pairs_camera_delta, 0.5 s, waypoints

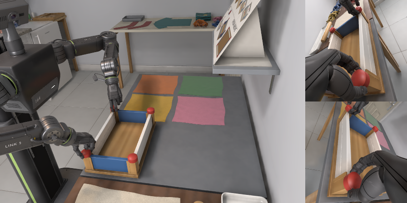R -251 193 911, 9 85 51, 66 -43 61, 26, tips 7 18 104, 21 54 104, 10 57 104, -8 36 47, -19 35 43. L -186 31 1165, 6 84 54, -23 -51 83, 26, tips 12 -18 104, 20 -57 105, 5 -56 105, -9 -36 47, -18 -35 43. Base. Camera 713, -7 -85 -52

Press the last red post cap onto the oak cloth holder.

R: position x=+1 y=+8 z=+4 rotation rx=+0.0 ry=-0.1 rz=+0.2 grip=-15 thumb thumb_x=+15 thumb_y=+43 thumb_z=-20 index index_x=-5 index_y=-19 index_z=-8 middle middle_x=-5 middle_y=-21 middle_z=-10 ring ring_x=+0 ring_y=+0 ring_z=+0 little little_x=+0 little_y=+0 little_z=+0 | L: position x=+1 y=+8 z=+4 rotation rx=+0.2 ry=-0.1 rz=+0.2 grip=-15 thumb thumb_x=+4 thumb_y=-41 thumb_z=-19 index index_x=-3 index_y=+21 index_z=-8 middle middle_x=+0 middle_y=+19 middle_z=-9 ring ring_x=+0 ring_y=+0 ring_z=-1 little little_x=+1 little_y=+1 little_z=+1 | base forward=+0 left=+0 turn_left=+0.0
